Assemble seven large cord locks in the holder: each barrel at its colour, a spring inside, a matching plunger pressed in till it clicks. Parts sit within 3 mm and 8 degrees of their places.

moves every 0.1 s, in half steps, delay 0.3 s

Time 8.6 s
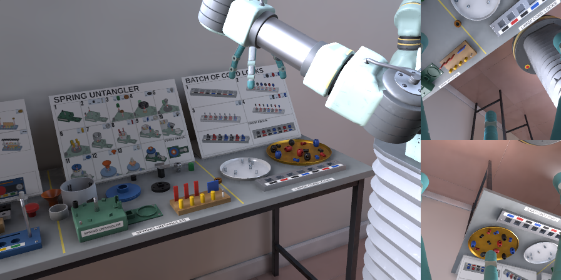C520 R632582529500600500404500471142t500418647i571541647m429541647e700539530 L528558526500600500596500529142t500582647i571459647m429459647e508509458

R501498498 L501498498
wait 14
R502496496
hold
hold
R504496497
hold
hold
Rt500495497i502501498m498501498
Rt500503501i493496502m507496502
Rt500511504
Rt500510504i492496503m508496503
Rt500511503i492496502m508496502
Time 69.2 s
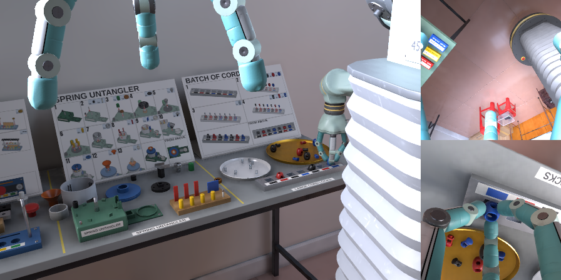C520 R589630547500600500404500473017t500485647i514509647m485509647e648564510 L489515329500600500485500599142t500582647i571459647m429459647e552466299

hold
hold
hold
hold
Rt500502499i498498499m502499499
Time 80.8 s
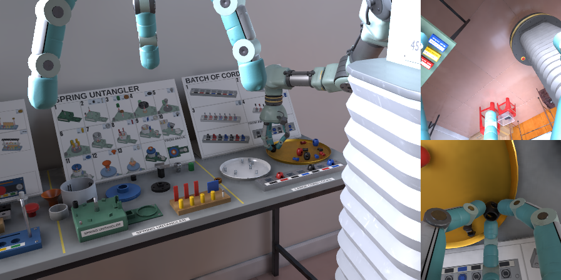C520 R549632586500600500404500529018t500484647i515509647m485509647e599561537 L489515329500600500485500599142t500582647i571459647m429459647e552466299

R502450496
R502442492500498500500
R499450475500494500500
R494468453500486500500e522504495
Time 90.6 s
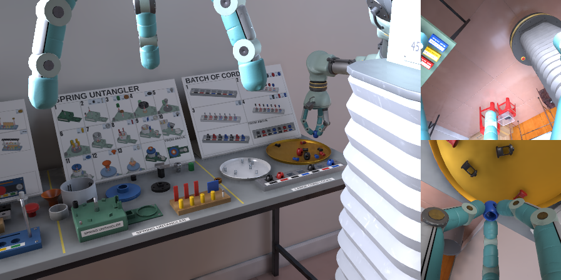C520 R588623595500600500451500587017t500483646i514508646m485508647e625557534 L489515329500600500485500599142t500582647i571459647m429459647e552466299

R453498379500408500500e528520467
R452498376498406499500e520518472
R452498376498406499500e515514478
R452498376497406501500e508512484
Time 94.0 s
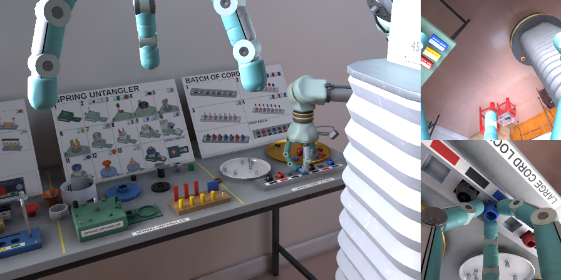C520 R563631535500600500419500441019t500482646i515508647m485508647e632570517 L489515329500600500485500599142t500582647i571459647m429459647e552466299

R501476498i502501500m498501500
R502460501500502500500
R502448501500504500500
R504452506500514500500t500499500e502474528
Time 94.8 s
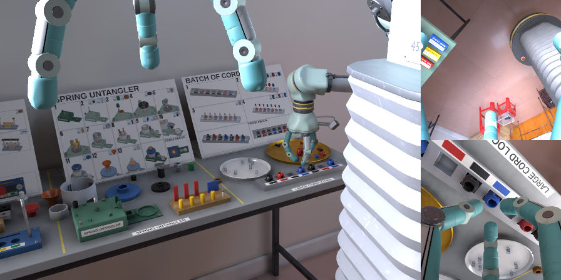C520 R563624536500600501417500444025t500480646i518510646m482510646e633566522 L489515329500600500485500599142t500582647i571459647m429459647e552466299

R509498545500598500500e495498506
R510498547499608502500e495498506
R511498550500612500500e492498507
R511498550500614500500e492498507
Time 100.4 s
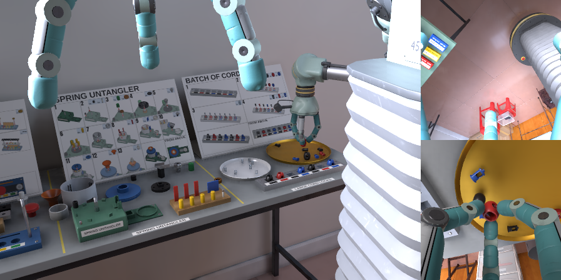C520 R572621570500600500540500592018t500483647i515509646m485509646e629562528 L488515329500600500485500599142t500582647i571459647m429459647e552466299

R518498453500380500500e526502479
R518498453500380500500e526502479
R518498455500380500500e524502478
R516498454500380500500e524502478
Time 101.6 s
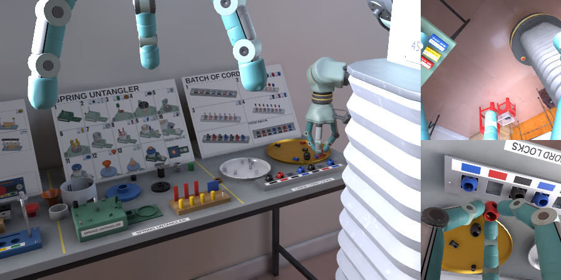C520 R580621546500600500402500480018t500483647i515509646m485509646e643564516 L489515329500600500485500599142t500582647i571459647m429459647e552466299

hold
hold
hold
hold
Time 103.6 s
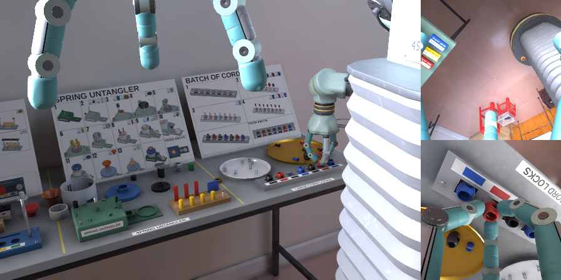C520 R581629543500600500413500451018t500483646i515508646m485509646e643569510 L489515329500600500485500599142t500582647i571459647m429459647e552466299

hold
hold
Rt500502499i498499499m502499499
Rt500501500i499499500m501500500
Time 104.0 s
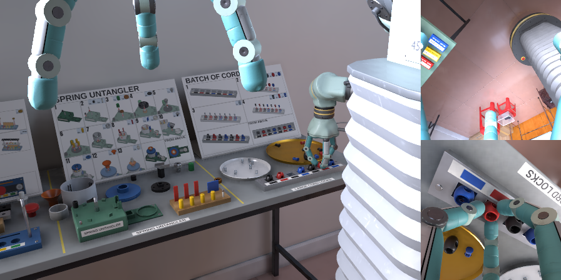C520 R581631543500600500413500450018t500483646i515508646m485509646e642570508 L489515329500600500485500599142t500582647i571459647m429459647e552466299

Rt500499500i501500500m499500500
Rt500498500i502501500m498501500
hold
Rt500499500
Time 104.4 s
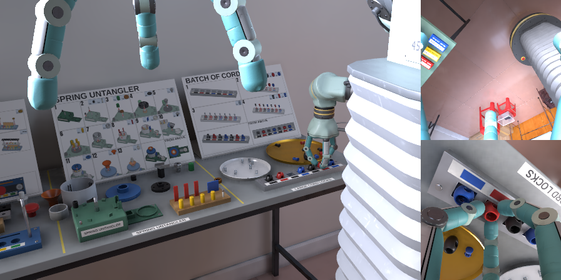C520 R581631543500600500413500450018t500483646i515509646m485509647e642570508 L489515329500600500485500599142t500582647i571459647m429459647e552466299

R503496499
R503482499
R502466501500502500500
R499450511500512500500t500499500m499501500
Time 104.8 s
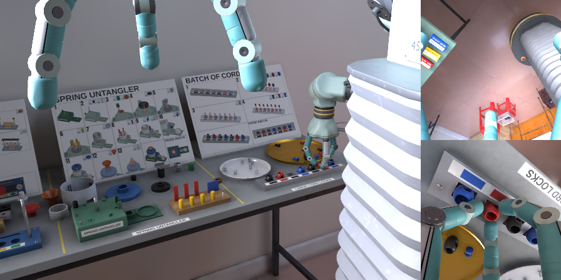C520 R580631543500600500413500450022t500481646i517510646m484510646e642570508 L489515329500600500485500599142t500582647i571459647m429459647e552466299

R495446524500528500500e498472539
R488460547500554500500m499500500e481480544
R480478568500580500500e465490545
R476492584500598500500t500499500i501501500e452494548
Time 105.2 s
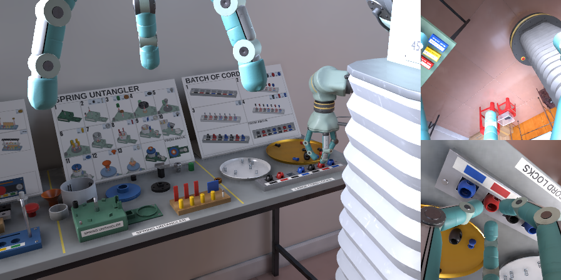C520 R580626544500600500411500454023t500481646i517510646m483510646e643567511 L489515329500600500485500599142t500582647i571459647m429459647e552466299

R476496586499602502500e448496546
R479496574499588502500e455498538
R485496557500568500500e464498529
R493496532500540500500
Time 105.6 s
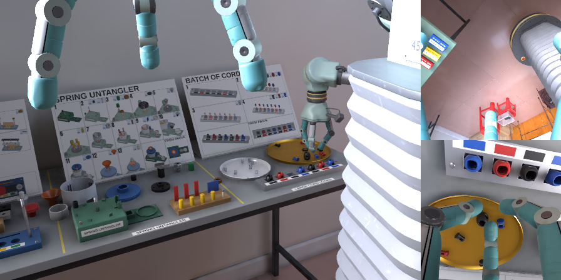C520 R577622556500600500400500500024t500480646i517510646m482510646e638564519 L489515329500600500485500599142t500582647i571459647m429459647e552466299

hold
R501496503502506501500
R503498499
hold
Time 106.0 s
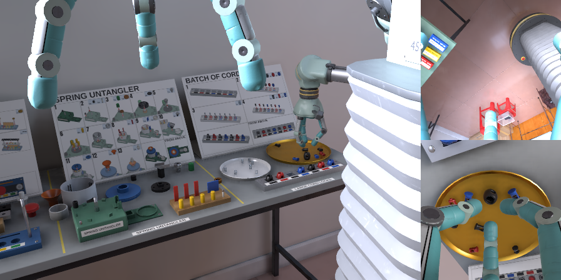C520 R574622566500600499407500538025t500480646i518511646m482510646e632564525 L488515329500600500485500599142t500582647i571459647m429459647e552466299

R501500498
R501512498500498500500
R504524497500496500500
R504532495500496500500
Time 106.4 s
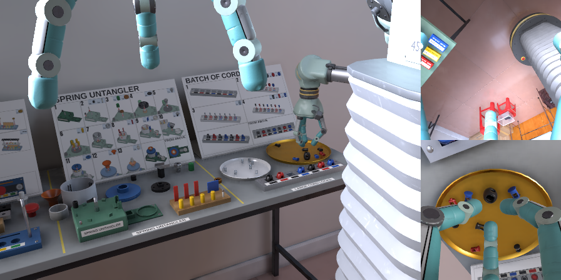C520 R574622566500600500408500539025t500480646i518511646m482510646e631564525 L489515329500600500485500599142t500582647i571459647m429459647e552466299

R503532495500496500500
R502530496
R504526497500498500500
R503518499
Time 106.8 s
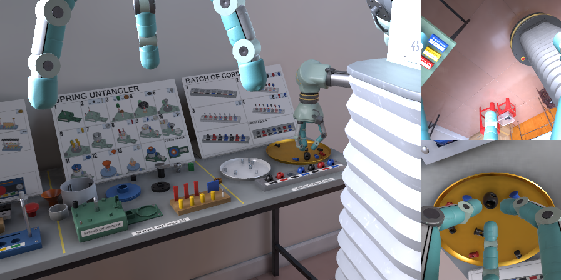C520 R574626566500600500407500538025t500480646i518511646m482510646e631566523 L489515329500600500485500599142t500582647i571459647m429459647e552466299

R503512499
hold
hold
hold
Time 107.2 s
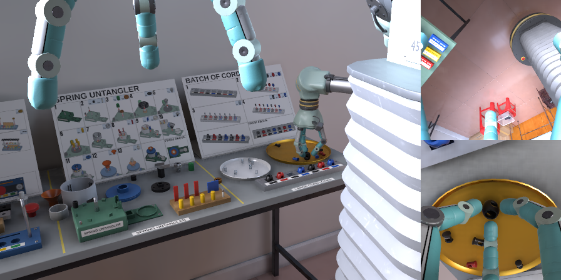C520 R574631565500600500407500536025t500480646i518511646m482510646e629568521 L489515329500600500485500599142t500582647i571459647m429459647e552466299

Rt500503500i497498500m504498500
Rt500504500i496498500
Ri496498500m504498500
Rt500504501i496497500m504498500
Rt500501499i497498498m503498498
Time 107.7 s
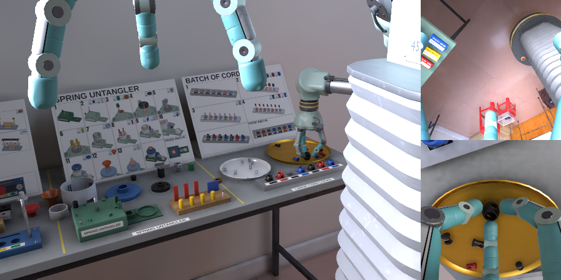C520 R574632565500600500407500536022t500481646i517510646m484509647e629569521 L489515329500600500485500599142t500582647i571459647m429459647e552466299

Rt500502498i496497497m505498497
Rt500502498
R503482499i496499499m503498499
R501466498i496499499e505488509
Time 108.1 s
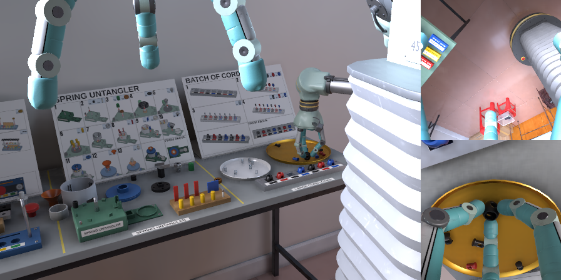C520 R574632565500600500407500536018t500483647i515509647m486508647e629569521 L489515329500600500485500599142t500582647i571459647m429459647e552466299

R500446496500498500500e510478516
R494442486500492500500
R479454461500476500500
R463472430500460500500
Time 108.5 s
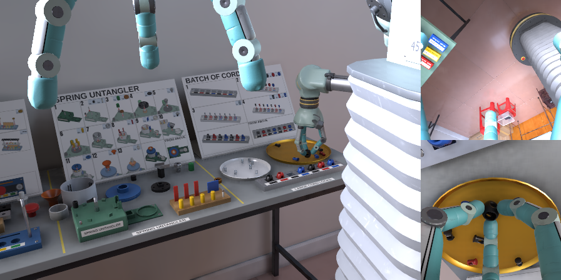C520 R574628565500600500407500536018t500483646i515509646m486508647e630568522 L488515329500600500485500599142t500582647i571459647m429459647e552466299

R448488406500446500500e494506499
R441494393500438500500e483514498
R438498387500434500500e473518500
R438500389500434500500e467516504
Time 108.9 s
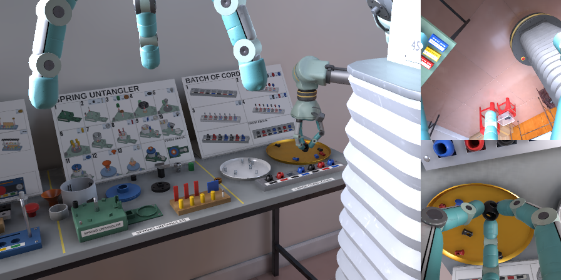C520 R570621557500600500402500521018t500483646i515509646m486508647e632564524 L489515329500600500485500599142t500582647i571459647m429459647e552466299

R449504408500444500500e465516503
R463506430497458501500
R481506462497476501500
R493502483
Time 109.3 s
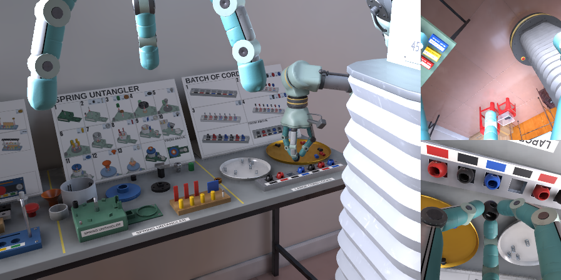C520 R559622538500600501402500482018t500483646i515509646m486508647e628567524 L488515329500600500485500599142t500582647i571459647m429459647e552466299

R500498496
hold
hold
R500510500
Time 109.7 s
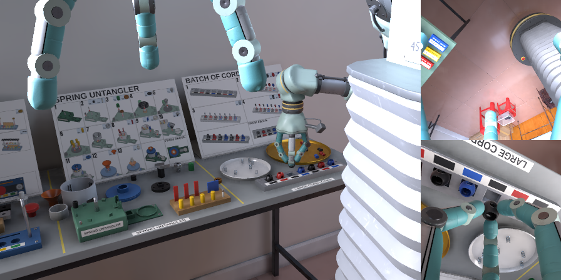C520 R555623531500600500405500467018t500483646i515509646m486508647e625569524 L488515329500600500485500599142t500582647i571459647m429459647e552466299

R500522500500498500500
R501530498
R501530498500496500500
R501526498e493520479
R501522498e495520479
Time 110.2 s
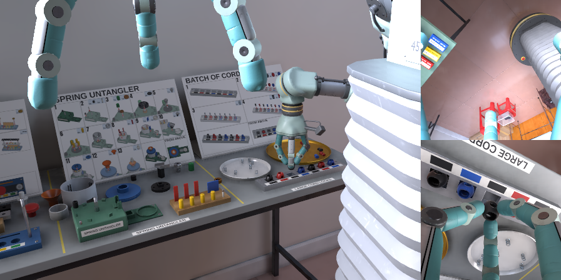C520 R555624531500600500406500467018t500483646i515509646m486508647e624570523 L489515329500600500485500599142t500582647i571459647m429459647e552466299

R503516499
R502510501
R503506499
hold
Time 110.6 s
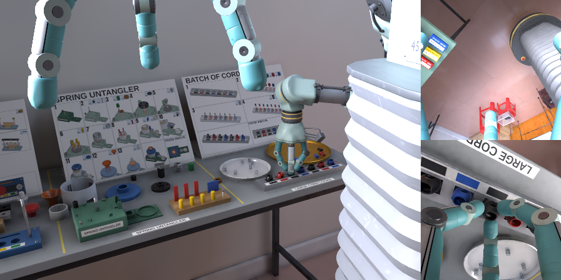C520 R555630531500600500406500466018t500483646i515509646m486508647e624573519 L489515329500600500485500599142t500582647i571459647m429459647e552466299

hold
Ri497497498
hold
Rt500502500i498498499m503499499
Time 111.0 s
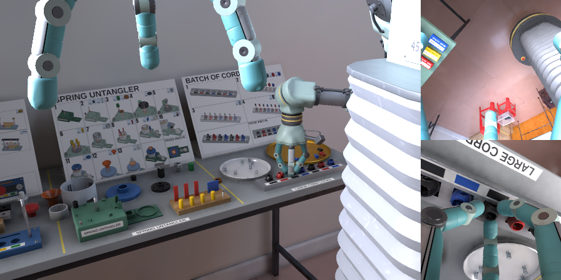C520 R555631531500600500406500466018t500483646i515509646m486508647e624574518 L489515329500600500485500599142t500582647i571459647m429459647e552466299

Rt500501500i499500500m501500500
Rt500499500i501501500m499500500
Rt500498499i502502500m498501500
Ri502501500
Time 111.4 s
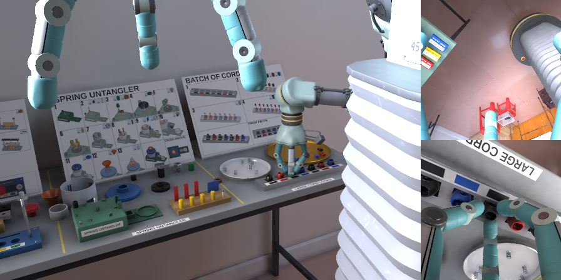C520 R555631531500600500406500466018t500482646i515508646m486508647e624574518 L489515329500600500485500599142t500582647i571459647m429459647e552466299

Rt500499500
R502496501t500501500m499501500
R502484501t500501500
R500468500
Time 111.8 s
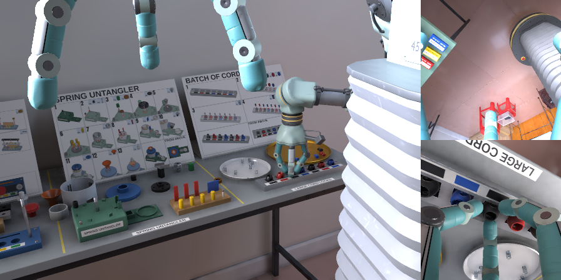C520 R555631531500600500406500466022t500481646i517510646m484508647e624574518 L489515329500600500485500599142t500582647i571459647m429459647e552466299

R492454503500498500500t500499500m499501500
R480448508500496500500t500499501e479472543
R454458522500492500500i501500500m499501500e449480544
R426474533500488500500t500499501e422490542
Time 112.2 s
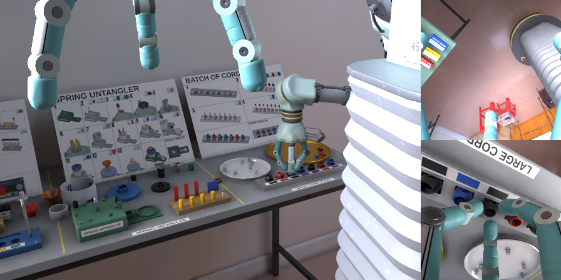C520 R554628531500600500406500466022t500481646i517510647m483509647e624573519 L489515329500600500485500599142t500582647i571459647m429459647e552466299

R406488541500486500500e401496538
R402494541500484500500e398498530
R415496536500486500500
R435496528502490501500
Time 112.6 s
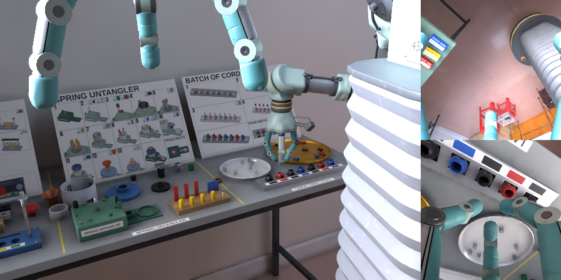C520 R545622535500600500408500461024t500480647i518510647m482510647e617569527 L489515329500600500485500599142t500582647i571459647m429459647e552466299

R463496515
R486496506501498503500
hold
R503496499
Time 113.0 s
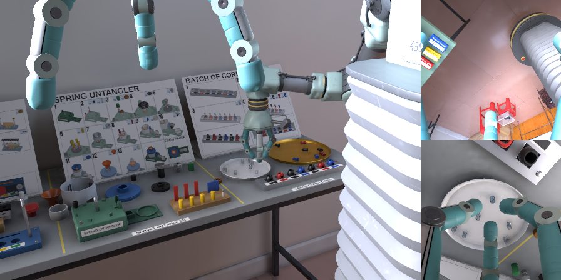C520 R531622541501600500411501454025t500480647i518510647m482510647e601568531 L488515329500600500485500599142t500582647i571459647m429459647e552466299

R503496499500500500500
hold
hold
R502516496t500505500i496498500m504498500
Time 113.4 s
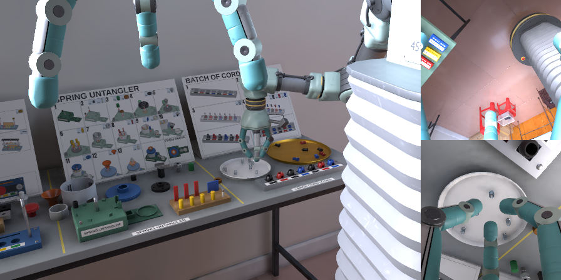C520 R530622542500600500412500453025t500480647i518510647m482510647e599568532 L489515329500600500485500599142t500582647i571459647m429459647e552466299

R502532496t500503499i497499499m503499499
R502542496t500503499i497498499m503498499
R501540498i499500500m501499500e492528471
R502534496t500502499i498499499m502499499
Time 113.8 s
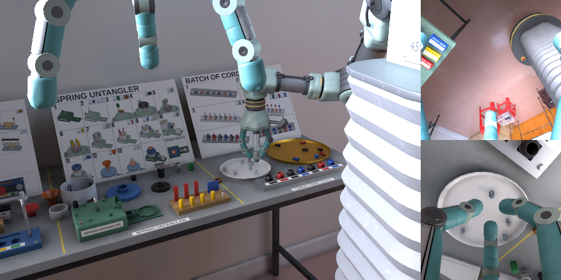C520 R530624542500600500412500453021t500482647i516509647m484509647e599568531 L488515329500600500485500599142t500582647i571459647m429459647e552466299

R504530497
R503522499t500499500i499500500m501500500
R503516499t500500501i499499500m501499500
R501508498
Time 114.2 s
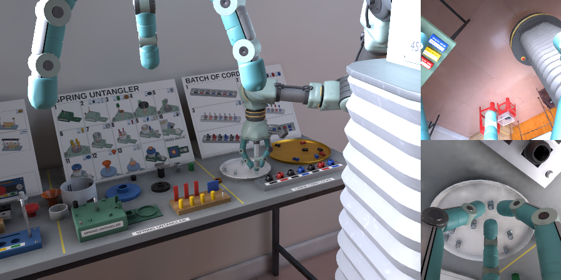C520 R530630542500600500412500453017t500484646i514508646m486508646e598573527 L489515329500600500485500599142t500582647i571459647m429459647e552466299

Rt500501500
Ri500500501m500501501
Rt500502499i499500500m501500500
hold
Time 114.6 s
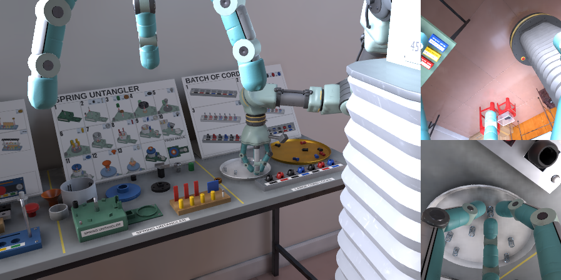C520 R530634541500600500412500453014t500484646i513507645m487507646e598575525 L489515329500600500485500599142t500582647i571459647m429459647e552466299

Rt500503501i498499501m502498501
Rt500503501i497498501m503498501
Rt500503501m503498501
Rt500505500i495497500m505497500
Rt500505500i495497500m505497500
Rt500501499i498499498m503499498
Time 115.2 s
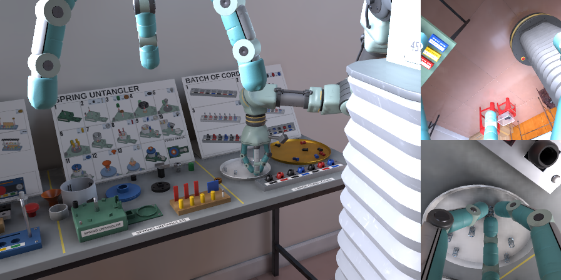C520 R530634541500600500412500453009t500488647i511506647m489506647e598575525 L489515329500600500485500599142t500582647i571459647m429459647e552466299

R503494499t500501498i498498497m503499497
R503482499
R503464499500498500500i498499499m502499499
R506444501e504478524
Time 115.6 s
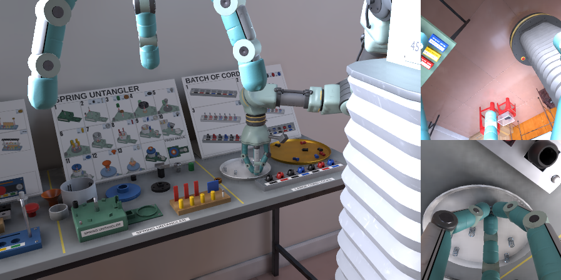C520 R530634541500600500412500453005t500490647i509506647m491505647e598575525 L489515329500600500485500599142t500582647i571459647m429459647e552466299

R513434502500494500500e512470530
R538444503500482500500e534472526
R566462506500468500500e560476514
R600480509500454500500e589486495
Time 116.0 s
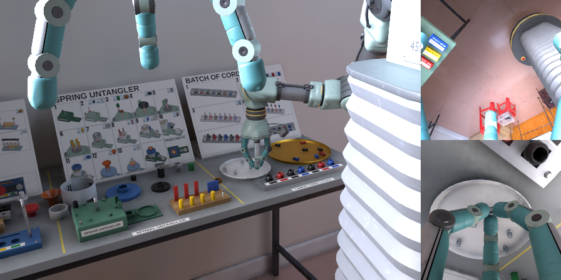C520 R530628542500600500412500452006t500489646i510506647m491505647e599572527 L488515329500600500485500599142t500582647i571459647m429459647e552466299

R622490511500444500500e608490480
R635496511500438500500e617492466
R639498513500434500500e617490457
R639498513500434500500e611488450
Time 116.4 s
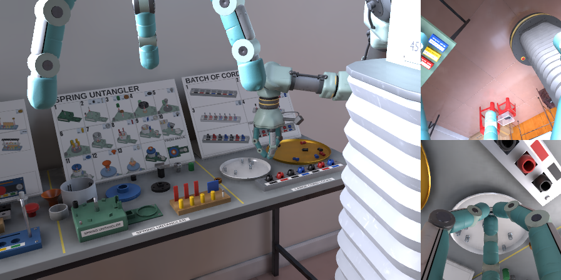C520 R542622543500600500424500435006t500490646i510506647m491505647e609568530 L488515329500600500485500599142t500582647i571459647m429459647e552466299

R638498514500434500500e606484443
R632498512501436498500e598484441
R624498512501440498500e585484441
R597498507501454498500
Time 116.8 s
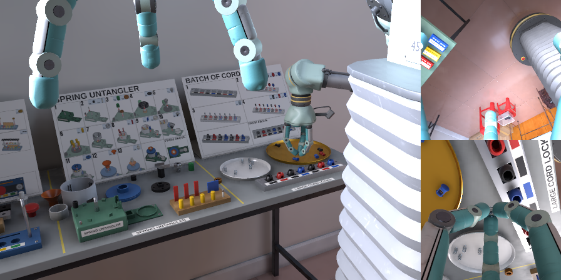C520 R566621545499600500454500411006t500490646i510506647m491505647e630567523 L489515329500600500485500599142t500582647i571459647m429459647e552466299

R568498507500468500500
R536498504500482500500
hold
hold
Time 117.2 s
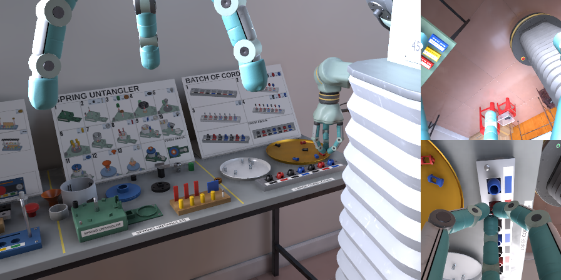C520 R585621547500600500484500401006t500490646i510506647m491505647e646564512 L489515329500600500485500599142t500582647i571459647m429459647e552466299

hold
hold
R501508498
R501518498t500501500i497499499m502498499
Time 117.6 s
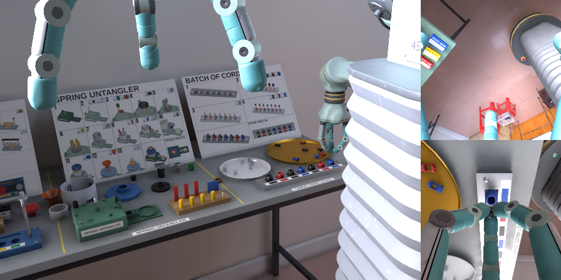C520 R589621548500600500491500400006t500490646i510506647m491505647e649563510 L488515329500600500485500599142t500582647i571459647m429459647e552466299

R501524498
R500522500502502501500
R502520501
R502516501
R503514499500500500500e491514491
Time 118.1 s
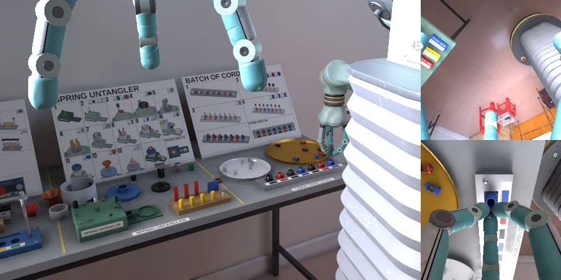C520 R589624547500600500491500400006t500489647i509506647m490505647e648565509 L489515329500600500485500599142t500582647i571459647m429459647e552466299

R503508499e493512492
R503504499
hold
hold
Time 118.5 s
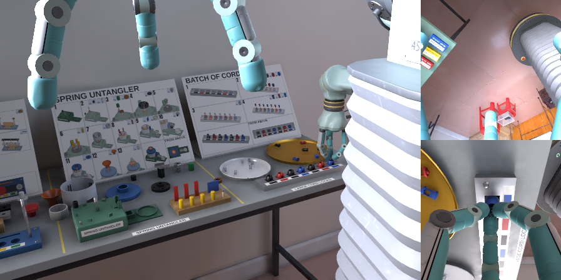C520 R589627548500600500491500400006t500489647i509506647m490505647e647567507 L489515329500600500485500599142t500582647i571459647m429459647e552466299

R500500500i499499499m502499499
Rt500501500i500500501m501500500
Rt500498500i501501500m499501500
Rt500497500i502502500m497501500
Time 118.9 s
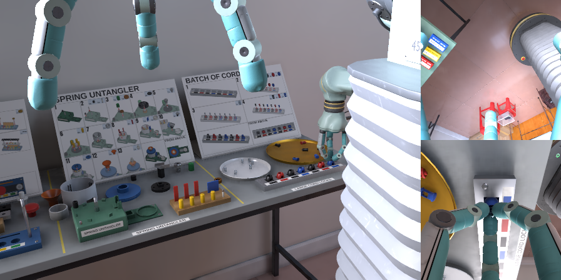C520 R589628547500600500491500400005t500489647i509505646m490505647e646568507 L489515328500600500485500599142t500582647i571459647m429459647e552466299

Rm498501500
Ri502501500
R503492499
R503478499i502501501
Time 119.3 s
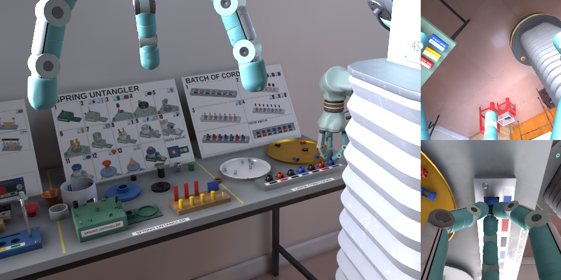C520 R589628547500600500491500400008t500487647i510506646m489505647e646568507 L489515328500600500485500599142t500582647i571459647m429459647e552466299

R493466501i501501501m499501500
R479462503m500501500
R452470503500502500500
R421482506500504500500e444502555
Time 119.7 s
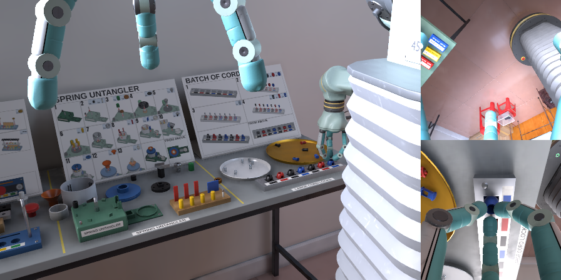C520 R589628547500600500491500400011t500486647i511507646m488506647e647567507 L489515329500600500485500599142t500582647i571459647m429459647e552466299

R394492506500506500500i500499500e419512560
R378498509500508500500e401514565
R371498508500508500500e392510565
R369498509500508500500e384508559
